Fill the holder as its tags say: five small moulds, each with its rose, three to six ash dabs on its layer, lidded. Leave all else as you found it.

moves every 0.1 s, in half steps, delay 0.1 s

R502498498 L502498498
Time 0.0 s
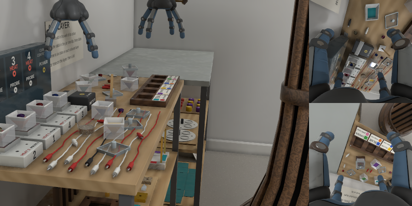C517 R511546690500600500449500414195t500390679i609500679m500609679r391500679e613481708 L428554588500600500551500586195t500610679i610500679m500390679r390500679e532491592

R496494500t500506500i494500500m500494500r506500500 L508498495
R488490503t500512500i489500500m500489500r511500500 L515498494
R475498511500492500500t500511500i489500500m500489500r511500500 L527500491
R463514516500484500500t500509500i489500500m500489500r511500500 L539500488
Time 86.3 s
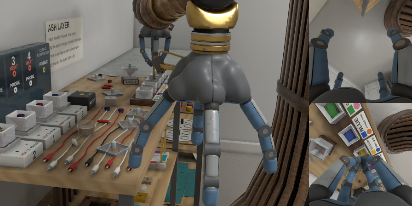C517 R504573650500600500506500400000t500491678i512500679m500509678r488500679e564456722 L522569393500600500503500600195t500610679i610500679m500390679r390500679e502510494

R510516497
R501500494
R499484490
R498486478
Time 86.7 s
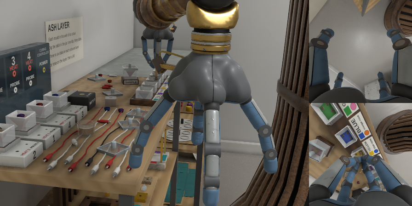C517 R506574649500600500506500400000t500491678i512500679m500509678r488500679e566457722 L522569393500600500503500600195t500610679i610500679m500390679r390500679e502510494

R497496470
R498510478
R501514492
R504496498
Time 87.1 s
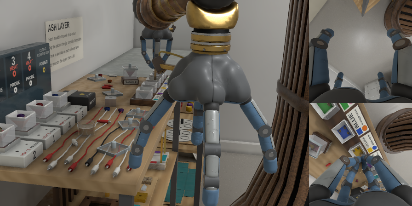C517 R505575645500600500506500400000t500491678i512500679m500509678r488500679e562459720 L521569393500600500503500600195t500610679i610500679m500390679r390500679e502510494

R500474500
R489464507
R477466512
R483478510
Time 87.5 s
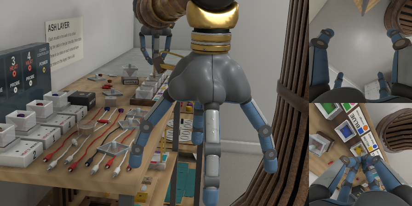C517 R503570646500600500506500400000t500491678i512500679m500509678r488500679e562456721 L522569393500600500503500600195t500610679i610500679m500390679r390500679e502510494

hold
hold
hold
hold
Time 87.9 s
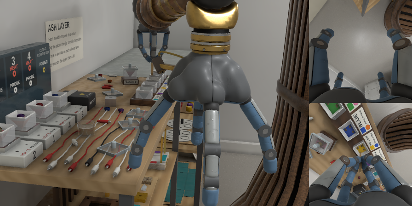C517 R502568647500600500506500400000t500491678i512500679m500509678r488500679e561454721 L521569393500600500503500600195t500610679i610500679m500390679r390500679e502510494

hold
R502500496
hold
hold
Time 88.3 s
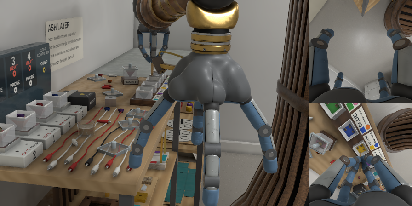C517 R502568647500600500506500400000t500491678i512500679m500509678r488500679e561454721 L522569393500600500503500600195t500610679i610500679m500390679r390500679e502510494

hold
R499486488
R493476471
R482478444e442502480
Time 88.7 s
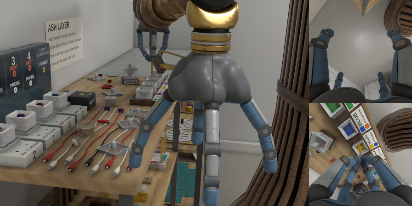C517 R501566645500600500506500400000t500491678i512500679m500509678r488500679e561454721 L522569393500600500503500600195t500610679i610500679m500390679r390500679e502510494

R473482418
R470488405
R469492401
R467494401
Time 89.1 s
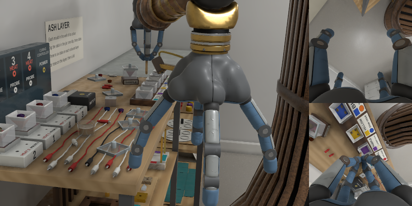C517 R495563627500600500506500400000t500491678i512500679m500509678r488500679e545457714 L521569393500600500503500600195t500610679i610500679m500390679r390500679e502510494

R469498401
R469500401e412528431
R467500399e416524426
R469502401e424526424
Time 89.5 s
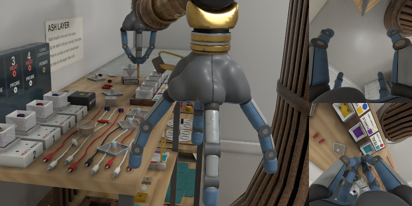C517 R487563605500600500506500400000t500491678i512500679m500509678r488500679e525464701 L522569393500600500503500600195t500610679i610500679m500390679r390500679e502510494

R469504401e429528419
R467504401e435528416
R467504401e439522414
R468506403e444520411
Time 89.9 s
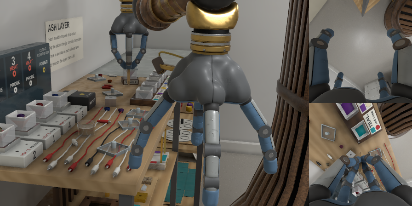C517 R479564583501600500506500400000t500491678i512500679m500509678r488500679e509470682 L521569393500600500503500600195t500610679i610500679m500390679r390500679e502510494

R470506403e450518411
R468506403e454516408
R468506403e460514408
R470506403e464510405
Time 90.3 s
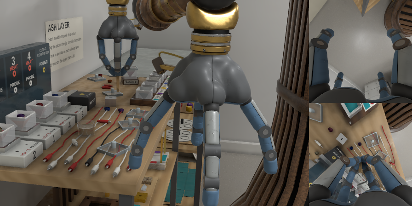C517 R471566560501600501506501400000t500491678i512500679m500509678r488500679e497474662 L522569392500600500503500600195t500610679i610500679m500390679r390500679e502510494

R468508403
R468510405
R468508405
R468510405e483504399
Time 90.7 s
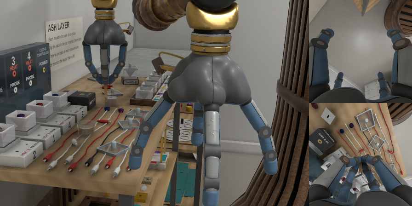C517 R464568538501600501506501400000t500491678i512500679m500509678r488500679e489476640 L521569392500600500503500600195t500610679i610500679m500390679r390500679e502510494

R468510407e487500399
R471510417e494502408
R477510430e500504422
R483510452
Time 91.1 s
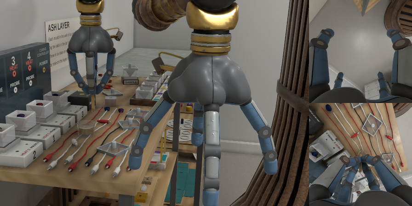C517 R457571518501600501506501400000t500491678i512500679m500509678r488500679e487477617 L521569392500600500503500600195t500610679i610500679m500390679r390500679e502511494

R489508473
R493504491
R498500500
hold
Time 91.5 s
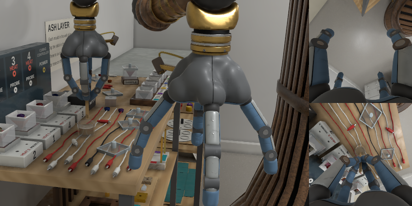C517 R455573512500600500506500400000t500491678i512500679m500509678r488500679e487478608 L522569392500600500503500600195t500610679i610500679m500390679r390500679e502511494

hold
hold
hold
R502496504
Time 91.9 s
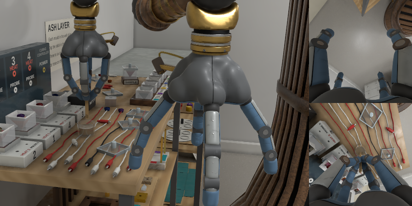C517 R455573512500600500506500400000t500491678i512500679m500509678r488500679e487478608 L522569392500600500503500600195t500610679i610500679m500390679r390500679e502511494

hold
R502498504
R502498504
hold
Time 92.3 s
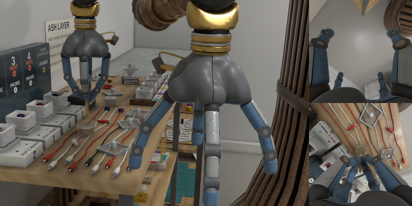C517 R455573512500600500506500400000t500491678i512500679m500509678r488500679e487478609 L522569392500600500503500600195t500610679i610500679m500390679r390500679e502511494

hold
R502510502
R502522502
R502530502
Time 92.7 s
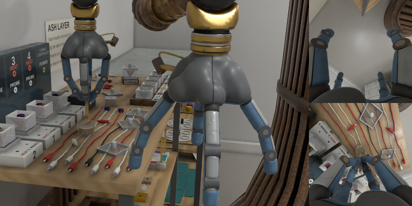C517 R455575512500600500506500400000t500491678i512500679m500509678r488500679e487478609 L522569392500600500503500600195t500610679i610500679m500390679r390500679e502511494

R502534500
R502530500
R502520502
Re501500494
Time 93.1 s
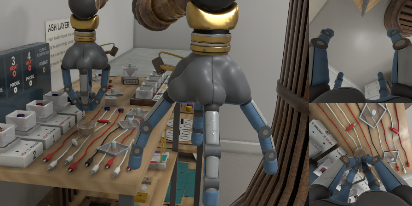C517 R454582512500600500506500400000t500491678i512500679m500509678r488500679e489482607 L521569392500600500503500600195t500610679i610500679m500390679r390500679e502511494

R502496502
R502480502
R503466506
R506454515
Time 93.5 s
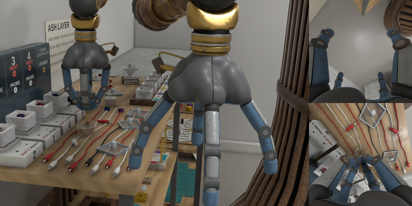C517 R455580512500600500506500400000t500491678i512500679m500509678r488500679e489481607 L521569392500600500503500600195t500610679i610500679m500390679r390500679e502510494

R513452531
R522458556e492480561
R531468579e497484583
R534476593e504492594
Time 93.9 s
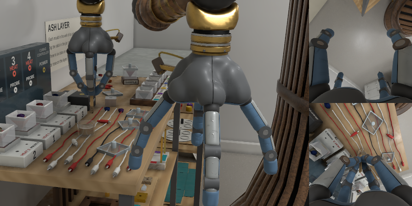C517 R458570521499600500506500400000t500491678i512500679m500509678r488500679e487477617 L521569392500600500503500600195t500610679i610500679m500390679r390500679e502510494

R537482599e512496597
R537486599e516494595
R537488599
R537490599
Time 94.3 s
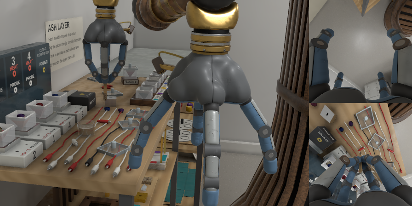C517 R466566542499600499506499400000t500491678i512500679m500509678r488500679e489475640 L522569393500600500503500600195t500610679i610500679m500390679r390500679e502510494

R539492600e532494591
R539494600e536490591
R537496599e540490588
R537498599e543488586
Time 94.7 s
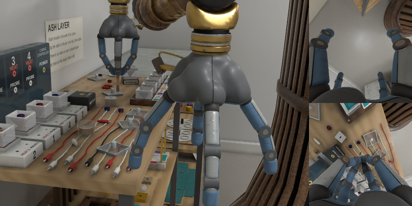C517 R474565564499600499506499400000t500491678i512500679m500509678r488500679e497474661 L522569392500600500503500600195t500610679i610500679m500390679r390500679e502510493

R537498601e549488585
R539498600e553484585
R537498599e557482580
R536500597e563482578
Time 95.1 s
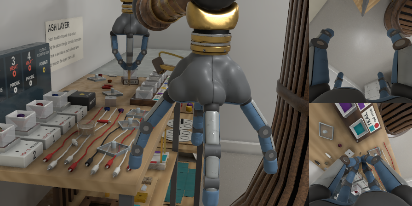C517 R482564586499600499506499400000t500491678i512500679m500509678r488500679e508471682 L522569393500600500503500600195t500610679i610500679m500390679r390500679e502511493

R538502596e566480573
R536504597e570478571
R536506597e573476567
R536510597
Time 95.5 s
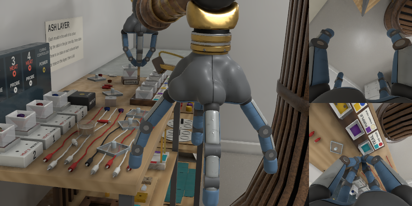C517 R491565610499600500506500400000t500491678i512500679m500509678r488500679e529465703 L522569393500600500503500600195t500610679i610500679m500390679r390500679e502510493

R534512591
R530518575
R522524556
R511528529
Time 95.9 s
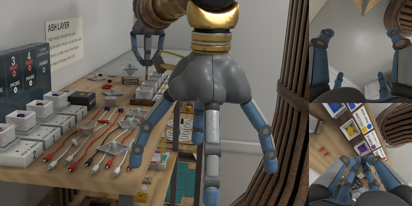C517 R497569626500600499506499400000t500491678i512500679m500509678r488500679e542462712 L522569393500600500503500600195t500610679i610500679m500390679r390500679e502510493

R505528508
R502524498
R502518498
R506498499
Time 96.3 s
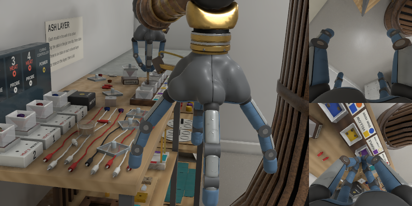C517 R497575628500600500506500400000t500491678i512500679m500509678r488500679e545465713 L521569393500600500503500600195t500610679i610500679m500390679r390500679e502510494

R514484499
R524488495
R530498495
R522510496
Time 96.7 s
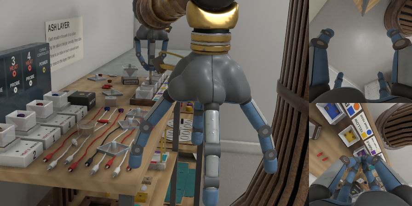C517 R501573628500600500506500400000t500491678i512500679m500509678r488500679e546464713 L522569393500600500503500600195t500610679i610500679m500390679r390500679e502510494

R510516497
R503500494
R499484490
R498488478
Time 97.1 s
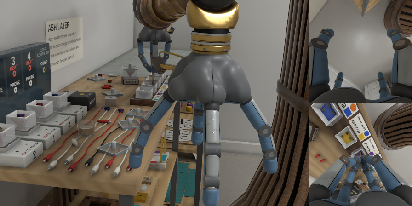C517 R503574627500600500506500400000t500491678i512500679m500509678r488500679e547466713 L522569393500600500503500600195t500610679i610500679m500390679r390500679e502510494

R497498470
R500510478
R501514492
R502496500
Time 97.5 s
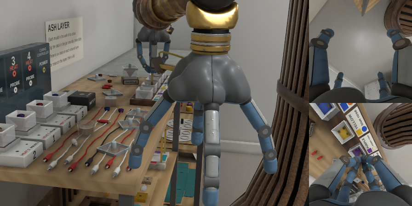C517 R502575622500600500506500400000t500492678i512500679m500509678r488500679e543468711 L521569393500600500503500600195t500610679i610500679m500390679r390500679e502510494

R500476502
R489464509
R477464514e490464505
R483478510e490476501
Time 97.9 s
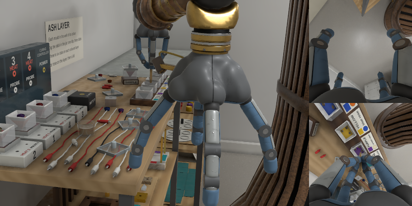C517 R500570624500600500506500400000t500492678i512500679m500509678r488500679e543465712 L522569393500600500503500600195t500610679i610500679m500390679r390500679e502510494

hold
hold
hold
hold
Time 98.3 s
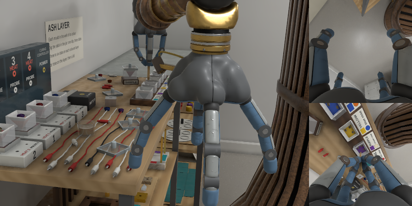C517 R498568624500600500506500400000t500491678i512500679m500509678r488500679e542462712 L521569393500600500503500600195t500610679i610500679m500390679r390500679e502510494

hold
R502500498
hold
R502500498
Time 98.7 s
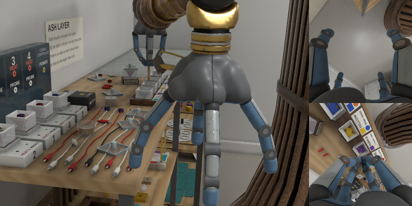C517 R498568624500600500506500400000t500491678i512500679m500509678r488500679e542462712 L522569393500600500503500600195t500610679i610500679m500390679r390500679e502510494

hold
hold
R499486488
R493476471
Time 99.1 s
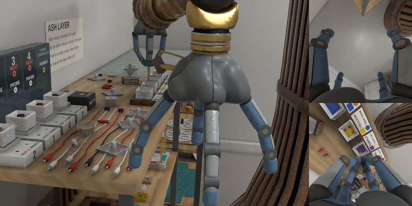C517 R498568624500600500506500400000t500491678i512500679m500509678r488500679e542462712 L522569393500600500503500600195t500610679i610500679m500390679r390500679e502510494

R482478446
R471482421
R466488407
R463492401
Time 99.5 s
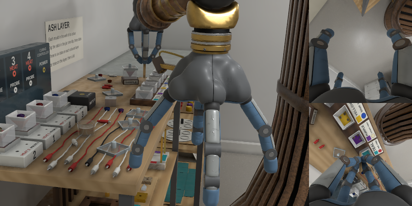C517 R493563610500600500506500400000t500491678i512500679m500509678r488500679e532464705 L522569393500600500503500600195t500610679i610500679m500390679r390500679e502510494

R463496399e417524420
R465500401e421516418
R465502401
R463502401
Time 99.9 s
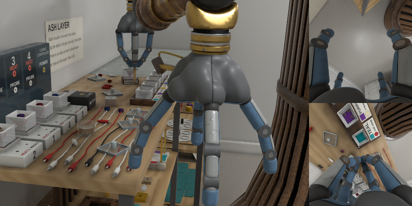C517 R484563588500600500506500400000t500491678i512500679m500509678r488500679e513469688 L521569393500600500503500600195t500610679i610500679m500390679r390500679e502510494

R465504401
R466506403
R464506403e452512407
R464508403e456508404
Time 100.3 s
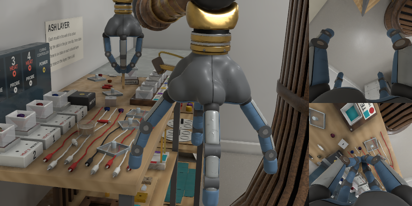C517 R476565566501600501506500400000t500491678i512500679m500509678r488500679e500474668 L521569392500600500503500600195t500610679i610500679m500390679r390500679e502510494

R464508403e464512403
R464508403e470512403
R464510403e474508402
R464510403e479508400
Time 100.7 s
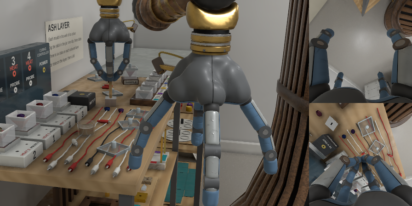C517 R467567543501600501506501400000t500492678i512500679m500509678r488500679e491476645 L521569392500600500503500600195t500610679i610500679m500390679r390500679e502510494

R466512405e485508401
R466512407e489504399
R467512417e494504406
R471512431e500504420
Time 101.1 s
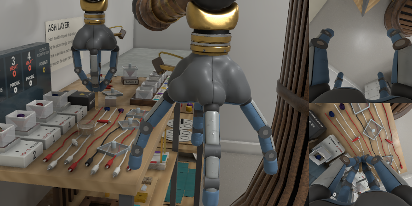C517 R459570522501600501506501400000t500492678i512500679m500509678r488500679e487477622 L522569392500600500503500600195t500610679i610500679m500390679r390500679e502510494

R481512452e502502439
R489508471e504504463
R493504489
hold
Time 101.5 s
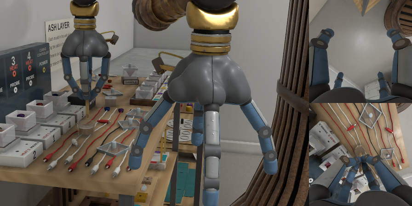C517 R455573511501600501506500400000t500492678i512500679m500509678r488500679e487478608 L521569392500600500503500600195t500610679i610500679m500390679r390500679e502510494

hold
hold
hold
hold
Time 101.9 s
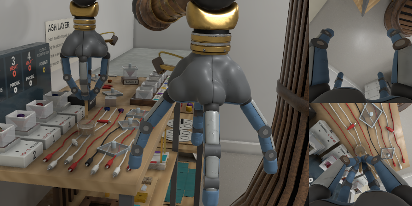C517 R454573511500600500506500400000t500492678i512500679m500509678r488500679e487478608 L522569392500600500503500600195t500610679i610500679m500390679r390500679e502510494

R502498504
R503496506
hold
hold
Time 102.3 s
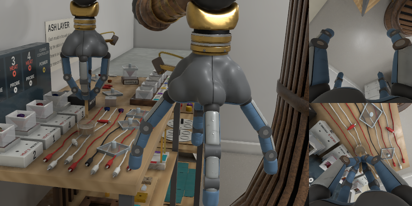C517 R454573512500600500506500400000t500492678i512500679m500509678r488500679e487478608 L522569392500600500503500600195t500610679i610500679m500390679r390500679e502510494

hold
R502510502
R502522502
R502532502
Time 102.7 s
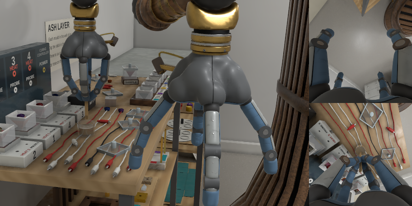C517 R454574512500600500506500400000t500492678i512500679m500509678r488500679e487478608 L522569392500600500503500600195t500610679i610500679m500390679r390500679e502510494

R502534500
R502528502
R502520502
hold
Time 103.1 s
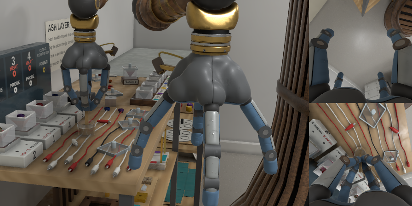C517 R454581512500600500506500400000t500491678i512500679m500509678r488500679e489482606 L521569392500600500503500600195t500610679i610500679m500390679r390500679e502510494

R502498502
R500480504
R502462504e490478505
R505448512e488472515
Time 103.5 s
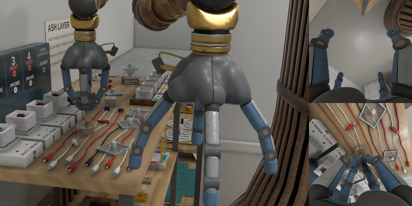C517 R454580512500600500506500400000t500491678i512500679m500509678r488500679e489483607 L521569392500600500503500600195t500610679i610500679m500390679r390500679e502510494

R513442525e489474531
R521446550e492480557
R532458573e496486579
R536470589500498498500e504494592
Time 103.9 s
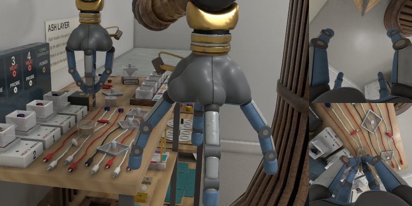C517 R458568520499600500506500400000t500492678i512500679m500509678r488500679e487477616 L521569392500600500503500600195t500610679i610500679m500390679r390500679e502510494

R538480596e510498595
R541490598e516500595
R542494596e522500592
R543496598e526498592
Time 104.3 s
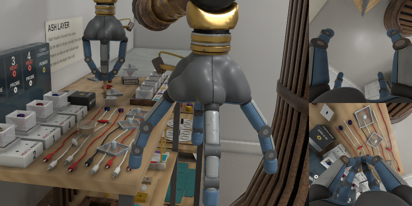C517 R466564540499600499507499400000t500491678i512500679m500509678r488500679e489475638 L521569393500600500503500600195t500610679i610500679m500390679r390500679e502511494

R543498598e532500593
R543502598e536500589
R541504598e539496586
R541506598e543492586
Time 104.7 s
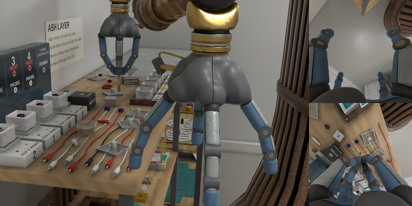C517 R475564561499600499507499400000t500492678i512500679m500509678r488500679e496475660 L522569392500600500503500600195t500610679i610500679m500390679r390500679e502510493

R541508598e549492585
R541510598e555494583
R540510596e559492580
R542510594e560488576
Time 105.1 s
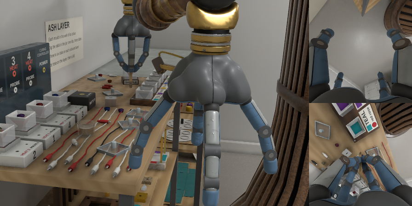C517 R484566583500600499507499400000t500492678i512500679m500509678r488500679e508473680 L522569393500600500503500600195t500610679i610500679m500390679r390500679e502510493

R540512590e562486572
R533516579e554488557
R527518562
R516522535
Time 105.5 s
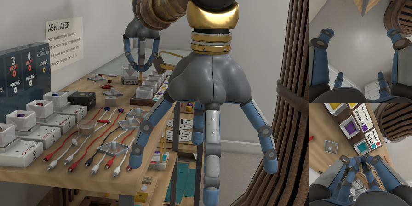C517 R491569602500600499507499400000t500492678i512500679m500509678r488500679e522471696 L522569393500600500503500600195t500610679i610500679m500390679r390500679e502510493

R507526511
R502526500
R502518498
R506498499
